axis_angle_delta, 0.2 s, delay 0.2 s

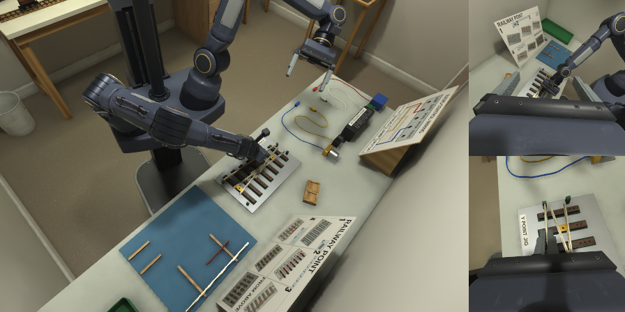R 370 285 45, -9 66 -75, 99 14 0, 3. L 378 378 406, 47 -71 -52, -74 -64 20, 110. Base. Camera 842 -231 1015, -44 34 -83, 52 85 7

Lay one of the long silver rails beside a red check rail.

right position: 0.0 -0.1 -0.6; rotation: -0.47 -0.85 -0.23 0.1; gripper: 0.0
left position: 0.0 0.0 0.0
base: 0.0 0.0 0.0
